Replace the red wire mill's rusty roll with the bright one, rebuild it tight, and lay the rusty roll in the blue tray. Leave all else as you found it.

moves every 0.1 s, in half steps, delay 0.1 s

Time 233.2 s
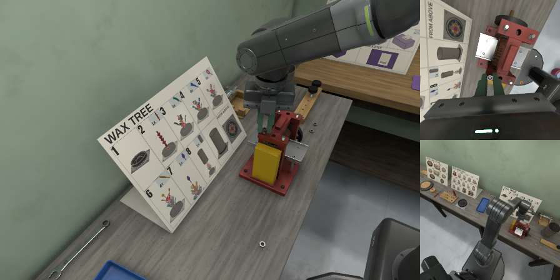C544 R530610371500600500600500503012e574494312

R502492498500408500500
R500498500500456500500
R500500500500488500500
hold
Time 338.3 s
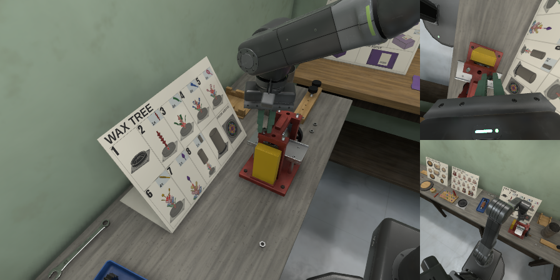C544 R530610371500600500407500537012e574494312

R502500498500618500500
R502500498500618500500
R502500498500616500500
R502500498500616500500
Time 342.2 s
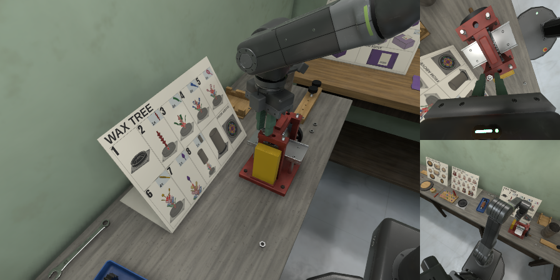C544 R530610371500600499573500432020e573494312

R502500498502382500500
R502498498500390500500
R502498500500432500500
R500500498500476500500
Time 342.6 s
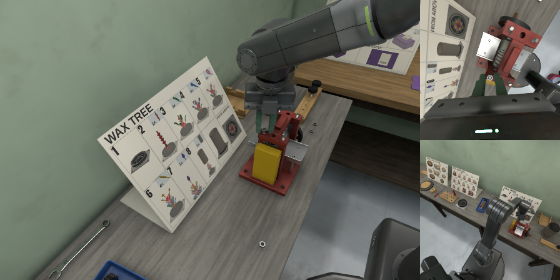C544 R530610371500600500600500506020e573494312

R500500498
hold
R502498500500500500486
hold
hold
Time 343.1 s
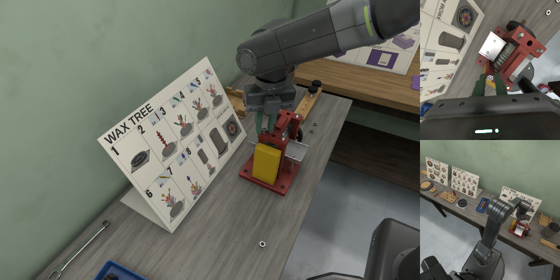C544 R530610371500600500599500510020e573494312

hold
hold
hold
R502498498500508500500
R502498498500548500500
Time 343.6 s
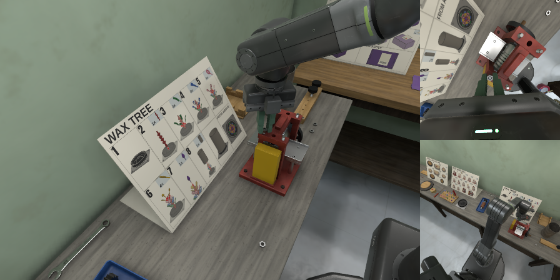C544 R530610371501600500600500508012e573494312

R502498498500592500500
R502500498500614500500
R500500498500618500500
R500500498500618500500
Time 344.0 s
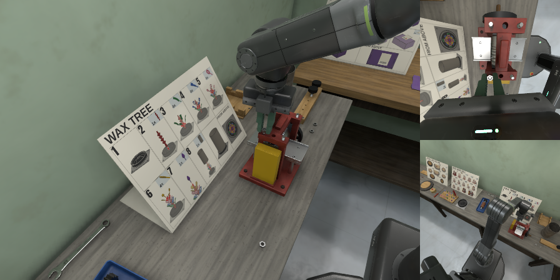C544 R530610371500600500578500437012e573494312

R500500498500616500500
R500498498500616500500
R500498498500618500500
R500498498500618500500
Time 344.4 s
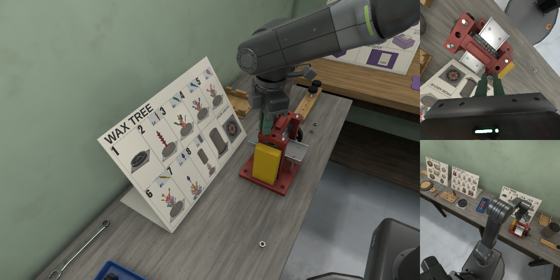C544 R530610371500600500502500400012e573494312

R500498498500618500500
R500498498500618500500
R500498498500618500500
R500498498500618500500
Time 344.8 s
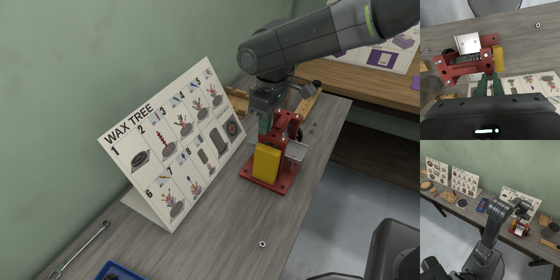C544 R530610371500600500425500434012e573494312

R500498498502616500500
R500500498502616500500
R500500498500618500500
R502500500500618500500
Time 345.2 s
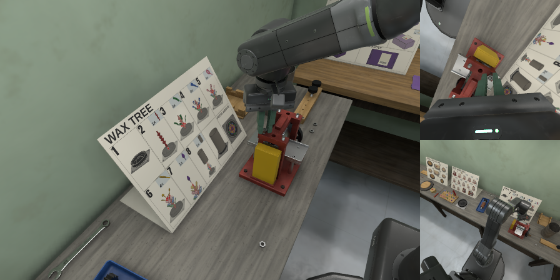C544 R530610371500600500401500515012e573494312

R502500500500618502500
R502500498500618500500
R502500498500618500500
R502500498500618500500
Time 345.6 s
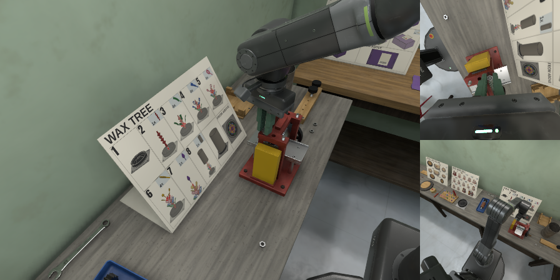C544 R530610371500600500448500586012e573494312

R502500498500618500500
R502498498502618500500
R502498498500610500500
R502498498500568500500
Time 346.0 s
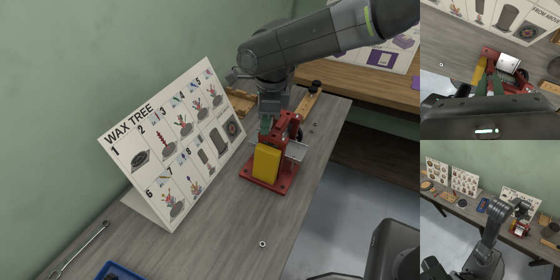C544 R530610371500600500531500595012e573494312

R502498498500524500500
R502498498500504500500
hold
R502498498500500500510
R502498498500500500508
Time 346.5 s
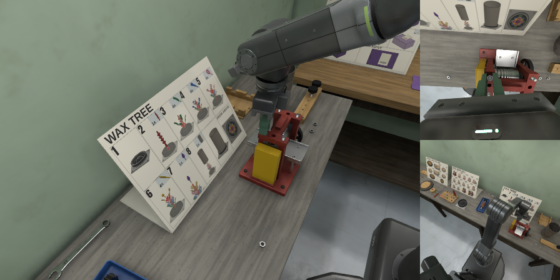C544 R530610371500600500541500591012e573494312

hold
hold
hold
hold
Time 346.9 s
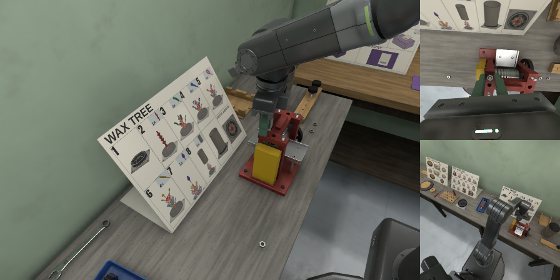C544 R530610371500600500541500591020e573494312

R500500498500492500500
R500500498500452500500
R502498500500408500500
R502498500500386500500
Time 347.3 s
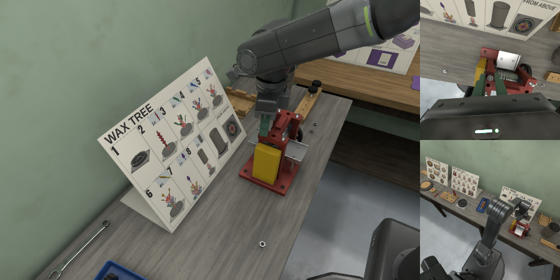C544 R530610371500600500507500600020e573494312

R502498498500382500500
R500500498500382500500
R500500498500382500500
R502498500500382500500
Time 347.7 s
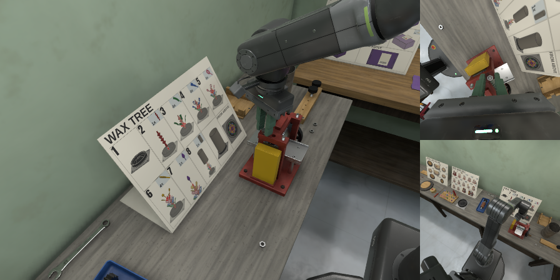C544 R530610371500600500428500570020e573494312

R502498498500384500500
R502498498500384500500
R502500498500382500500
R502500500500382500500
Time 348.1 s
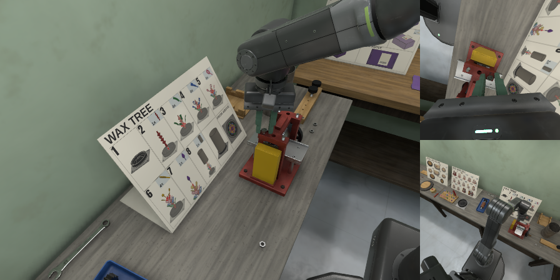C544 R530610371500600500400500490020e573494312

R500498500500382500500
R500498498500382500500
R502498498500382500500
R502498498500382500500
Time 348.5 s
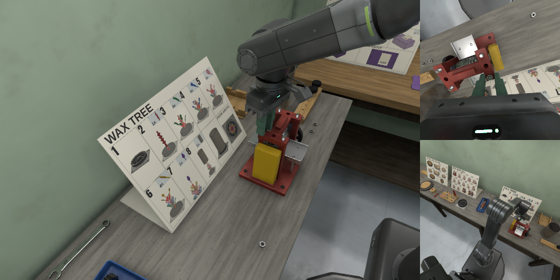C544 R530610371500600500435500424020e573494312

R502498498500384500500
R500500498500384500500
R502500498500382500500
R502500500500382500500
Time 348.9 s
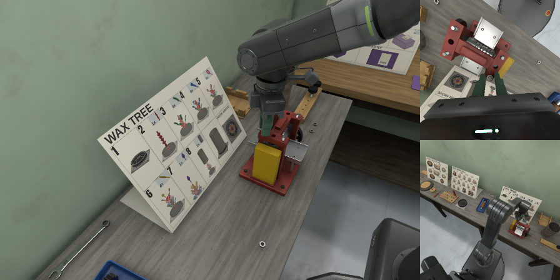C544 R530610371500600500527500404020e573494312

R502498500500382500500
R500498498500382500500
R500498498500382500500
R502498498500382500500
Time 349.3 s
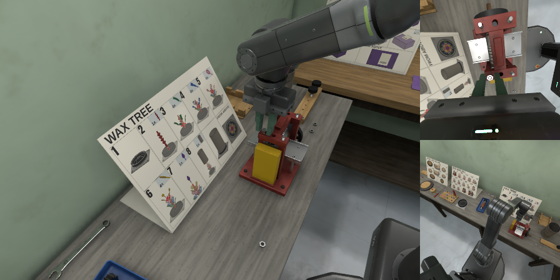C544 R530610371500600499591500459020e573494312

R502500498500390500500
R502500498500432502500
R500498500500476502500
R502498500500496500500
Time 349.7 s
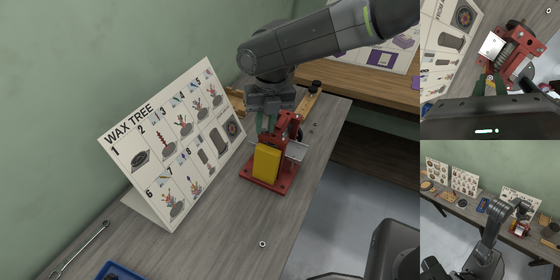C544 R530610371500600499599500510020e573494312

hold
R502500498502500500486
hold
hold
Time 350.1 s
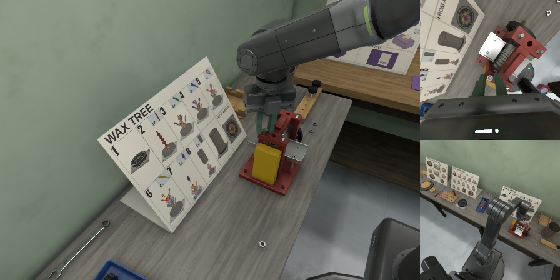C544 R530610371500600500599500511012e573494312

hold
R502498498500508500500
R502498498500550500500
R502498498500592500500
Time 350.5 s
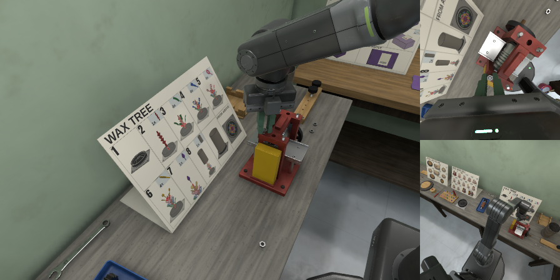C544 R530611371500600500600500496012e573494312

R502498498500612500500
R502498498500618500500
R502498498500618500500
R502498498500618500500
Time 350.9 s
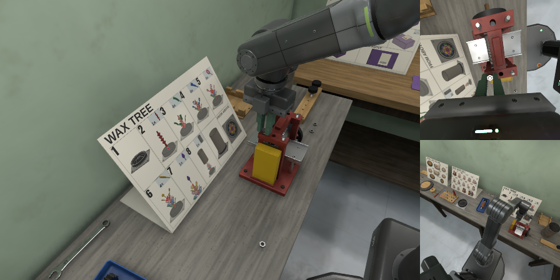C544 R530611371500600500562500422012e573494312

R502498498500618500500
R502498498500618500500
R502498498500618500500
R502498498500618500500
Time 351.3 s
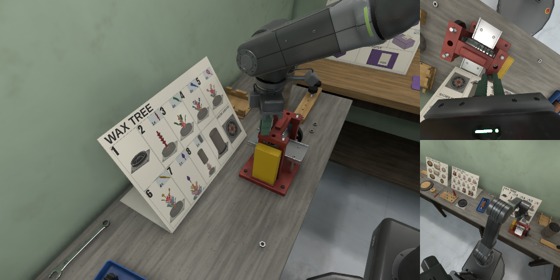C544 R530611371500600500480500402012e573494312

R502498498500616500500
R502498498500616500500
R502498498500618500500
R502498498500618500500
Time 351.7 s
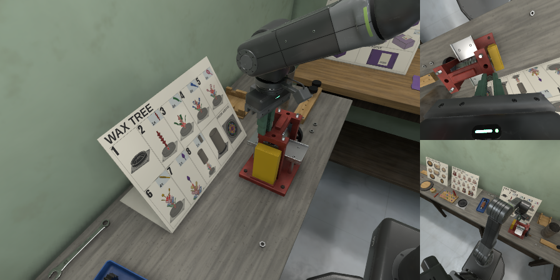C544 R530611371500600500412500452012e573494312

R502498498500618500500
R502498498500618500500
R502498498500618500500
R502498498502618500500
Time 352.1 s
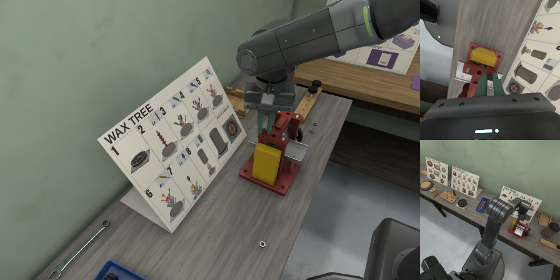C544 R530611371500600500407500537012e573495312

R500498498502618500500
R500498498500616500500
R500498498500616500500
R500498498500618500500
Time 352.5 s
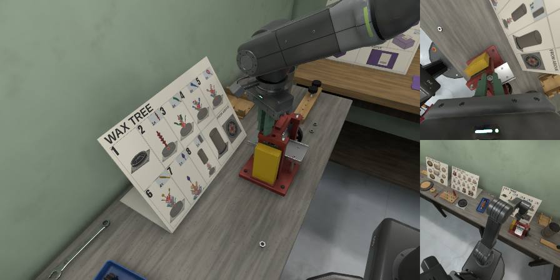C544 R530611371500600500468500595012e573495312

R500498498500618500500
R500498498500610500500
R500498498502570500500
hold
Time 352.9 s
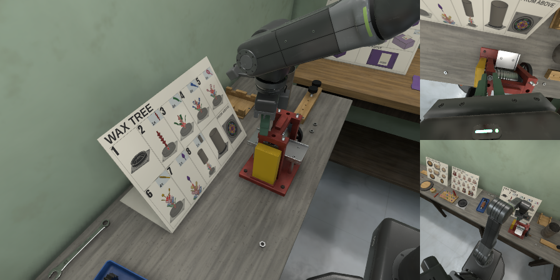C544 R530611371500600500539500592012e573495312

hold
R500498498500500500500
hold
R500498498500500502510
R500498498500498502508
R500498498500498500500
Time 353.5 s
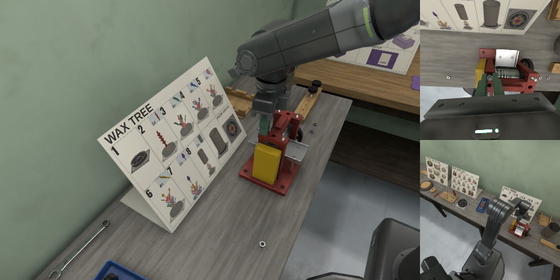C544 R530611371500600500541500591012e573494312

hold
R502498500500492500500
R502498500500452500500
R502500498500408500500
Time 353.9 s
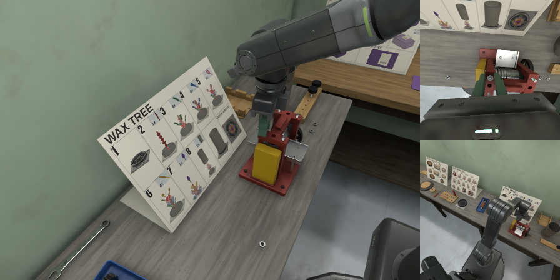C544 R530611371500600500539500592020e573495312

R502500498500386500500
R502498498500382500500
R502498498500382500500
R502500498500384500500
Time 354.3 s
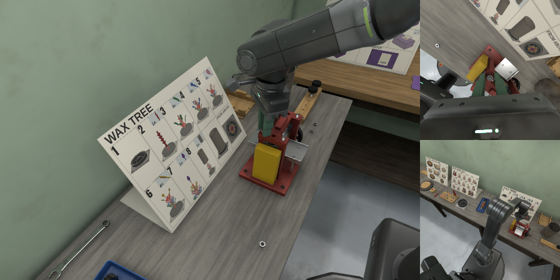C544 R530611371500600500454500589020e573494312

R502500500500384500500
R500498500500382500500
R500498498500382500500
R502498498500382500500
